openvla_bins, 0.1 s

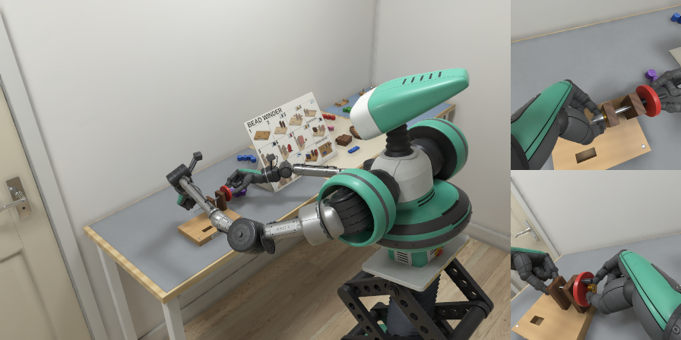R -95 77 1683, -67 70 -24, -69 -48 54, 4, tips 15 33 124, 15 62 125, 7 43 69, -10 41 61, -21 40 55. L -180 124 1612, 62 61 50, 63 0 -78, 3, tips 15 -34 124, 16 -58 126, 7 -45 63, -10 -43 55, -22 -42 51. Base. Camera 1773, -6 -87 -50

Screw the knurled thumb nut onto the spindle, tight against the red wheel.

128 129 128 101 143 105 0 128 128 128 128 128 128 128 128 128 128 128 128 128 127 128 128 128 128 128 128 128 0 128 128 128 128 128 128 128 128 128 128 128 128 128 128 128 128 128 128
